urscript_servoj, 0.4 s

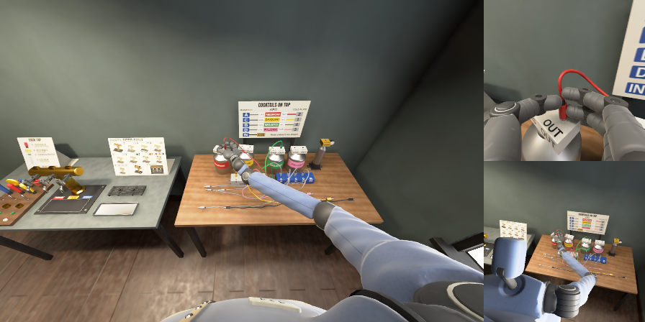R joints 39 19 -62 77 21 -20 136, 1051 39 251, 94 32 -12, 32 -95 -7, 2, tips 0 -15 159, 15 4 162, -15 14 160. Torso joints 931. Base. Camera 138 -11 971, 72 -5 -70, -8 -100 0
servoj([0.6770, 0.3372, -1.0871, 1.3445, 0.3649, -0.3578, 2.3777])
rq_move(252)
set_thumb([0.000, -0.015, 0.159])
set_index([0.015, 0.004, 0.162])
set_middle([-0.015, 0.014, 0.160])
set_torso([0.931])
set_base([0.000, 0.000, 0.0000])

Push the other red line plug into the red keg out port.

servoj([0.6718, 0.3294, -1.0924, 1.3161, 0.3696, -0.3369, 2.3805])
rq_move(255)
set_thumb([0.000, 0.002, 0.148])
set_index([0.015, -0.010, 0.151])
set_middle([-0.015, -0.001, 0.153])
